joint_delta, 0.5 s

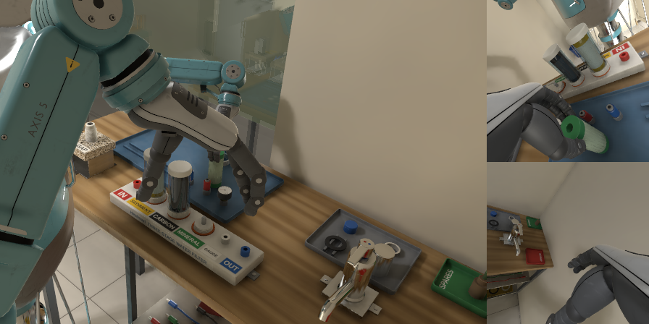R joints 101 57 -43 113 82 -115 47, 418 -302 466, 0 0 -100, 100 -1 0, 96, tips 15 -12 123, 21 106 124, 4 106 125. L joints 53 55 -43 71 103 -94 -91, 452 369 110, 0 -1 -100, 18 98 -1, 34, tips 15 -20 125, 24 -69 125, 6 -69 125. Torso joints 373. Base. Camera 425 -706 771, 8 84 -53, 99 -3 10

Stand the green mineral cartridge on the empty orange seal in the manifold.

R500501500500500500500500 L509507506514506488516483t502473493i498515496m499514495 B500500500
